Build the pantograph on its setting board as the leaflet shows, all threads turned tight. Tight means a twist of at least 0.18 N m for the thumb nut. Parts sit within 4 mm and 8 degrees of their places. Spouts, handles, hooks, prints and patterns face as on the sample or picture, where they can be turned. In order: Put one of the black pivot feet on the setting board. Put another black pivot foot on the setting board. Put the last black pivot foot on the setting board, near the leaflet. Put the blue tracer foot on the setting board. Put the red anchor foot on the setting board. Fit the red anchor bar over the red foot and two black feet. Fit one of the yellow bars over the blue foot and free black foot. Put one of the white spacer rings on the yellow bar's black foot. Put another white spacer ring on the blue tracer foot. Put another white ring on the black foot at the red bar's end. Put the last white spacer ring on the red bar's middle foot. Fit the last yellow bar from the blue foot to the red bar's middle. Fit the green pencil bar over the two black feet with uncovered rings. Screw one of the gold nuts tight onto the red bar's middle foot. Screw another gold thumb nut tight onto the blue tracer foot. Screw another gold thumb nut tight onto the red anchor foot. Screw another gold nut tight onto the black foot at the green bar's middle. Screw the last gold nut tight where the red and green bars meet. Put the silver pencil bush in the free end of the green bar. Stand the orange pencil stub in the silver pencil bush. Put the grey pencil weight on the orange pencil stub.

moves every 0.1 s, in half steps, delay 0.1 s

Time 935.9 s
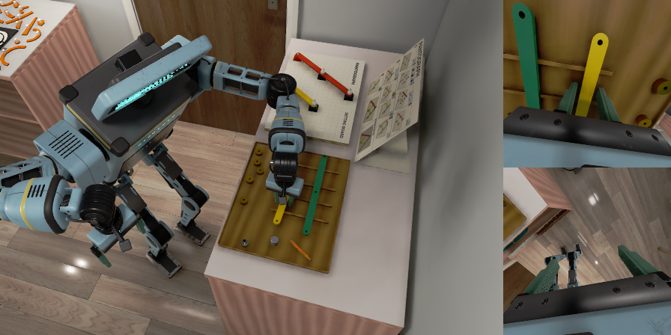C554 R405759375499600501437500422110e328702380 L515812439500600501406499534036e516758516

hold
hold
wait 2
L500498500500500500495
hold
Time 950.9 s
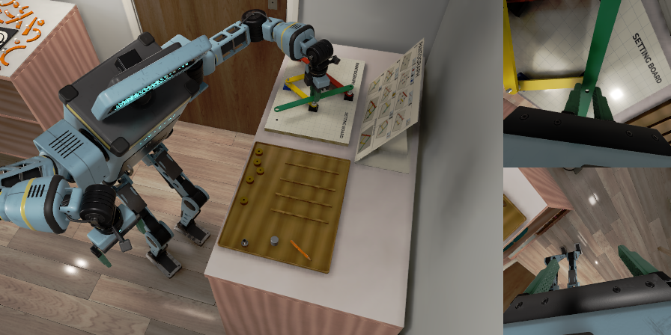C554 R405759375499600501437500422110e328702380 L550797546499600500534501406022e495750599

hold
L500504500
L500508500
L500510500
L500512500
L500516500
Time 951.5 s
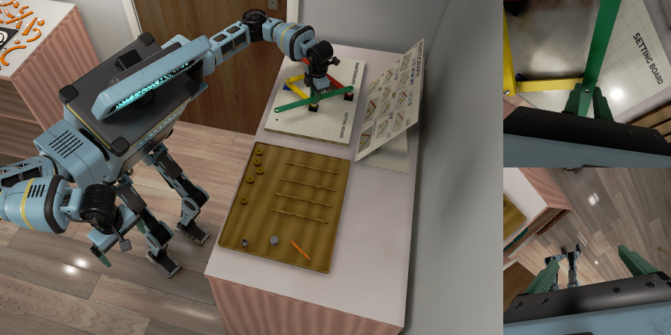C554 R405759375499600501437500422110e328702380 L550798546499600500534501406022e495750599

L500518500
L500514500
L499508502
hold
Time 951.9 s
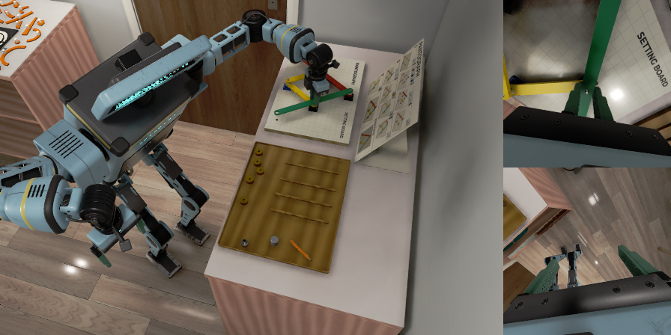C554 R405759375499600501437500422110e328702380 L550802546499600500534501406022e495750599

hold
hold
L501500498500500500510
hold
hold
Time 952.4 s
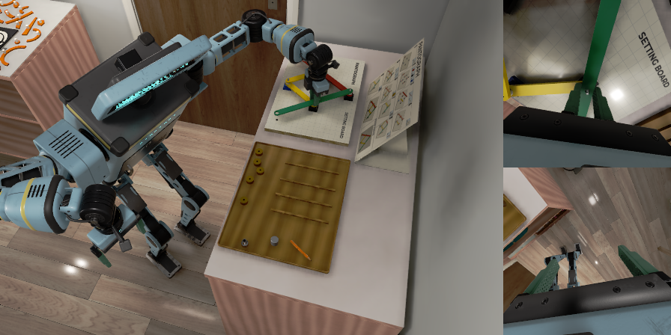C554 R405759375499600501437500422110e328702380 L550802546499600500534501406023e495750599

hold
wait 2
L498476499
L493454491
L474462461500502500500
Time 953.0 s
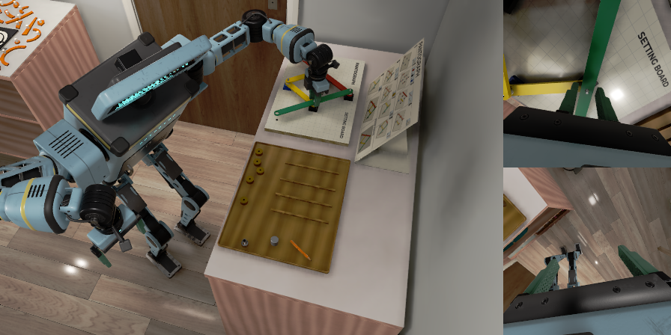C554 R405759375499600501437500422110e328702380 L550800546499600500534501406032e495750599

L453482430500504500500
L444494414500506500500
L442498413500506500503
L442500413500506500500e532498465
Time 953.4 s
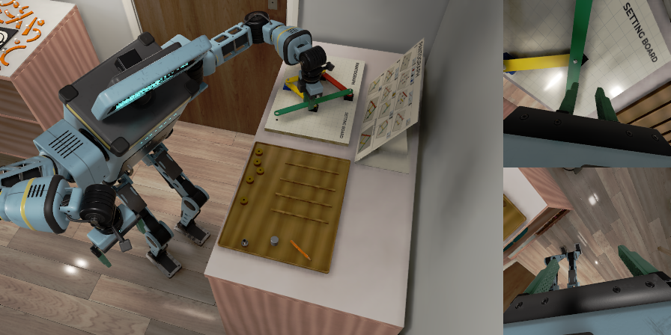C554 R405759375499600501437500422110e328702380 L542795533499600500532500405032e498750595

L442500413500506500500e534496457
L442500411499506502500e538496448
L442500413499506502500
L442498413500506500500
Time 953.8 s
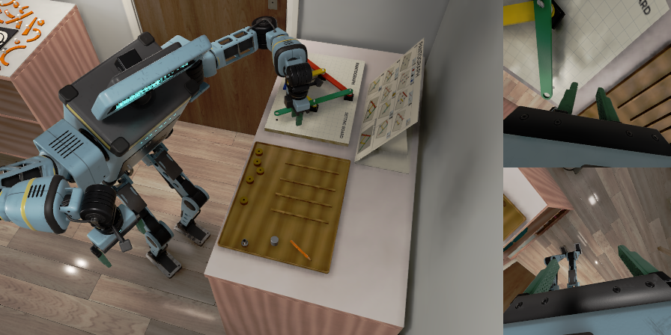C554 R405759375499600501437500422110e328702380 L529795514499600501527501404035e506750586

L442500413500506500500
L442502413499506502500
L442502413499508502503
L442500413500508500500e528492410
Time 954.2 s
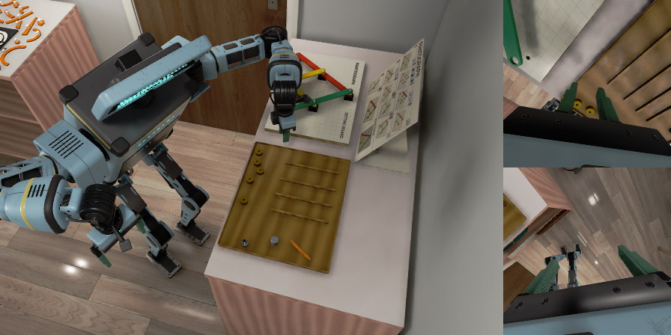C554 R405759375499600501437500422110e328702380 L516795495500600501523501403035e514751570

L444500414500506500500
L444498414498506499500
L443502416499506502500
L443502416499506502500
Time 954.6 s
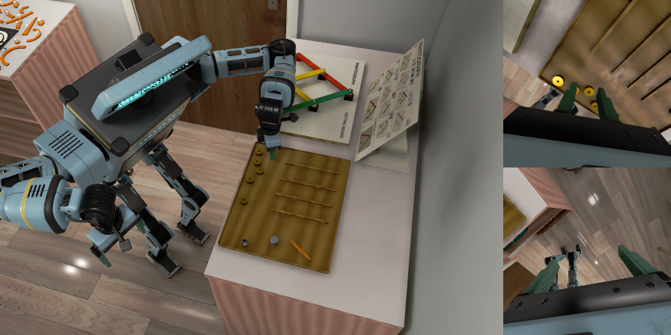C554 R405759375499600501437500422110e328702380 L504794476500600501518501402038e519750550

L442504413500506500500
L442510413498506499500
L445516417498506499500e485500405
L447530422500506500500
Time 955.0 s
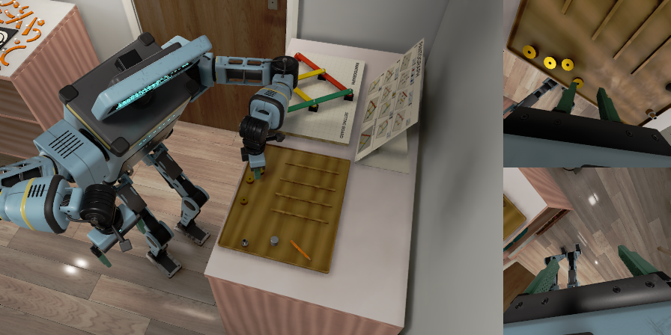C554 R405759375499600501437500422110e328702380 L491796457500600501513501401038e519750527

L456540433500504500500
L471544456497504501500
L488536481
L496522494
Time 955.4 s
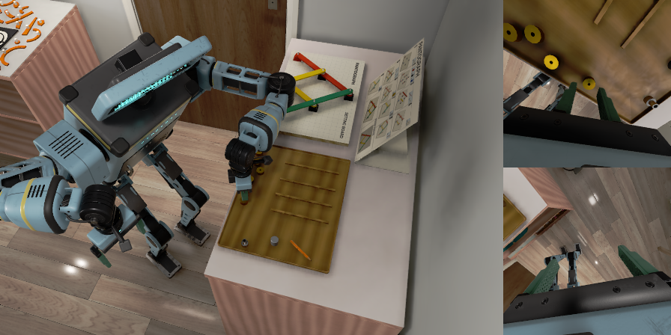C554 R405759375499600501437500422110e328703380 L482804442500600501510501400038e515754511

L498510499
L500504500
hold
hold
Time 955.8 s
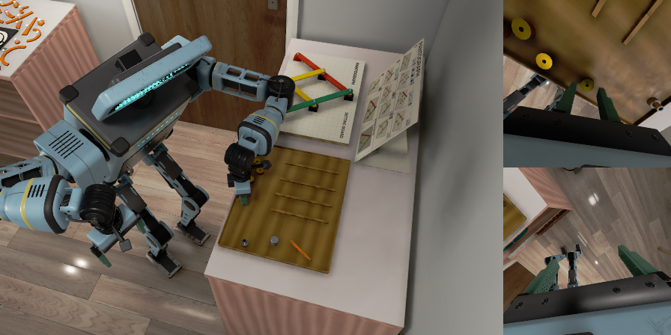C554 R405759375499600501437500422110e328703380 L482807442500600501509501400038e515755511

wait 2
L500520500
L500536500
L502534501
L502518501
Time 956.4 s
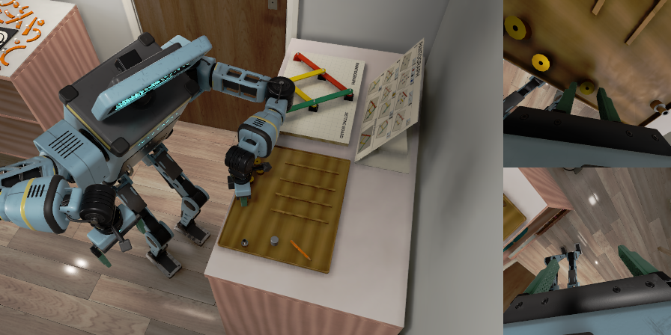C554 R405759375499600501437500422110e328703380 L481811442500600501509501400038e514758511

L500508500
hold
hold
L500500500500500500485
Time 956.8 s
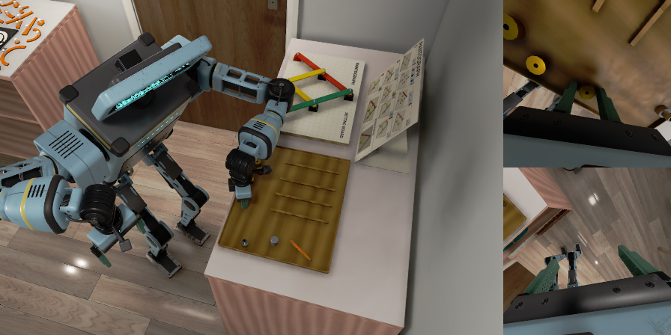C554 R405759375499600501437500422110e328703380 L482813442500600501509501400038e514759511

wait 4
L500500500500500500495
hold
hold
L500472500500500500504
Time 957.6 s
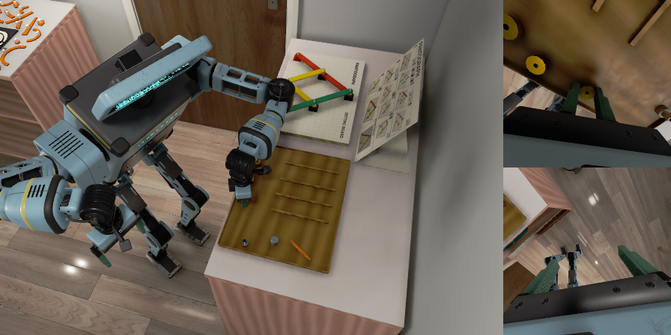C554 R405759375499600501437500422110e328703380 L482813442500600501509501400027e514759511

L501444504500496500500
L510424520500484500500
L522420540500472500500
L537434562500464500500e519458566
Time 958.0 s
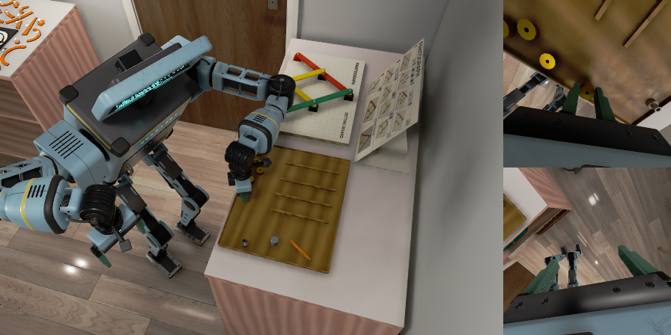C554 R405759375499600501437500422110e328703380 L482803444500600501514501401027e515754513

L546456580502464501500
L549474590502464501500
L550486592502464501500
L552492591500464500500
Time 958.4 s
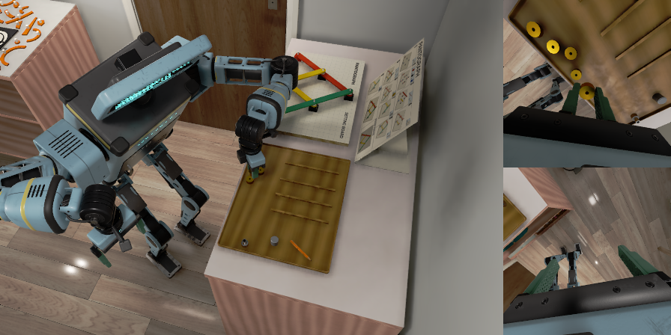C554 R405759375499600501437500422110e328702380 L491793460500600501540501408027e519748530

L552498591500466500500
L550500592502466501500
L550500592502466501500
L552500593500464500500
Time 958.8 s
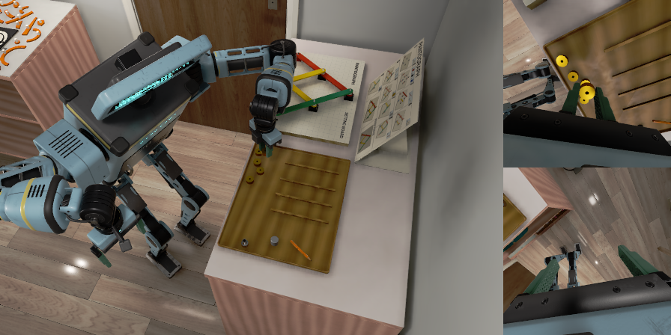C554 R405759375500600501437500422110e328702380 L502792480499600500563501422027e519749554

L552500591500464500500
L551498590503466499500
L551498590503466499500
L552500591500464500500
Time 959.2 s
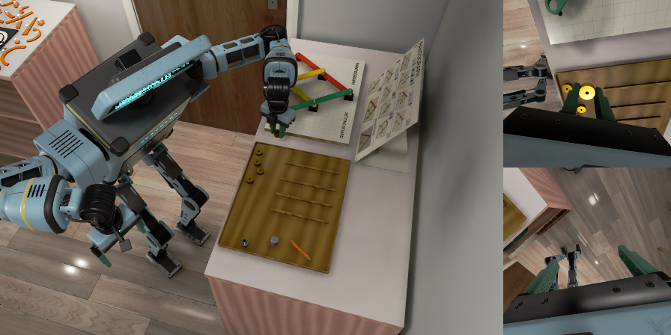C554 R405759375500600501437500422110e328702380 L514792500499600500581501442027e512750576

L552500591500464500500
L552500593500464500500
L551500590500466500500
L551500590500466500500
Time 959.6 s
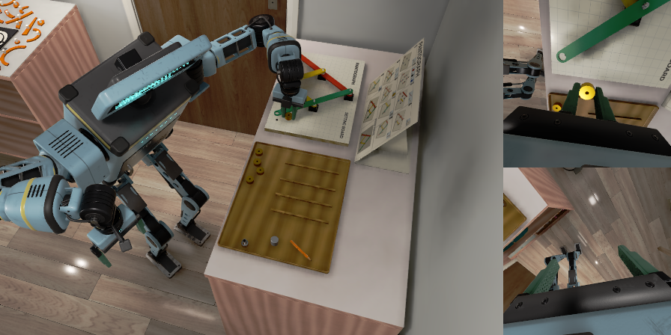C554 R405759375500600501437500422110e328702380 L525792520499600500594501466027e501750592

L552498593501464498500
L552498591503464499500
L552500591502464501500e471502528
L551500590500466500500e474504525
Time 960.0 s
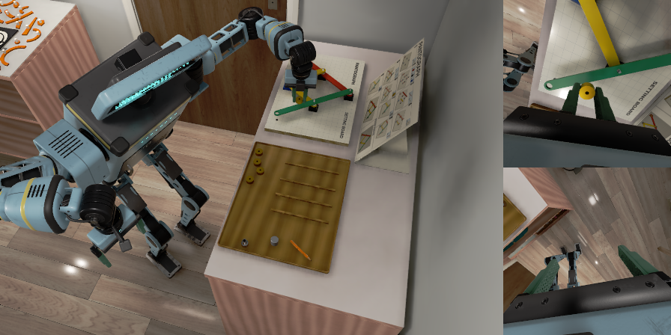C554 R405759375500600501437500422110e328702380 L536791541499600500600501493027e492749602

L552500593501464498500e478502520
L552498593501464498500e484500515
L551500590500466500500e488502509
L551502590500466500500
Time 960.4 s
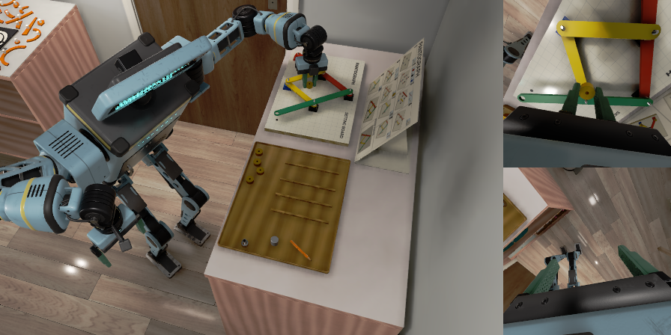C554 R405759375500600501437500422110e328702380 L547792561499600500598501520027e487749606

L552504591503464499500
L551508588503466499500
L547512583500468500500
L535516561501474498500
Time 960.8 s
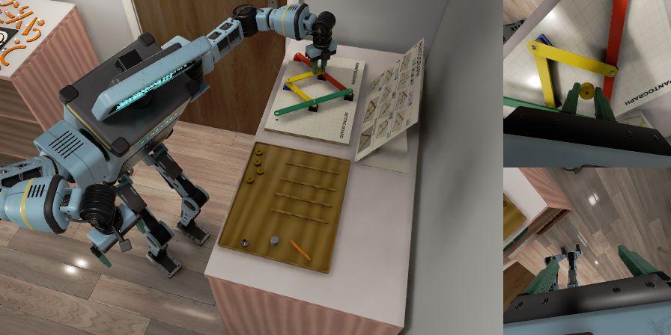C554 R405759375499600501437500422110e328703380 L558793581499600500589501545027e487749606

L524518540501482498500
L513514517501490498500
L505508504
hold
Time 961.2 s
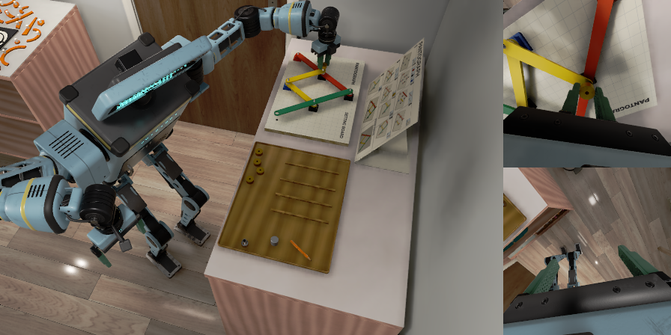C554 R405759375499600501437500422110e328703380 L563796591499600500582501557027e488749605

hold
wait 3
L500502500
L500506500
L498510499
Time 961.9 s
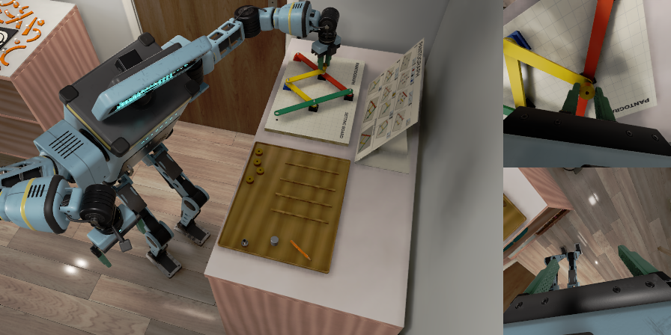C554 R405759375499600501437500422110e328703380 L564797591500600500582500557027e488749605

L498512499
L499510502
hold
hold
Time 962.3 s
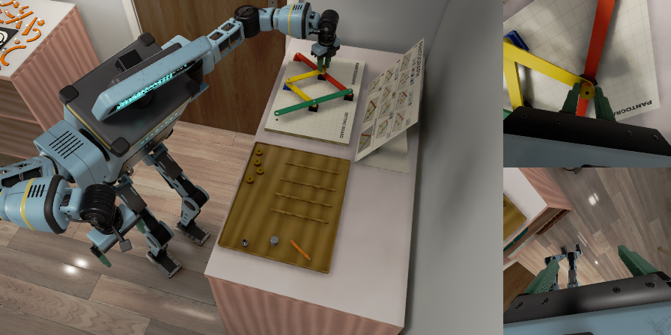C554 R405759375499600501437500422110e328703380 L563799591500600500582500557027e488749605

hold
L500500500502546501505
L500500500502592501500
L501500498500608500500
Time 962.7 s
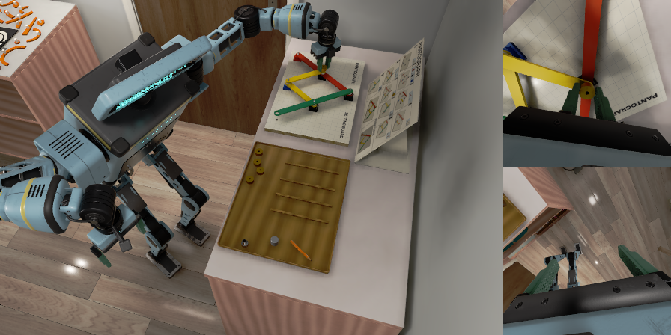C554 R405759375499600501437500422110e328703380 L563799591499600500593500537027e488749605

L500500500500608500500
L500500500500608500500
L500500500500610500500
Re500498500 L500500500500610500500e501506498
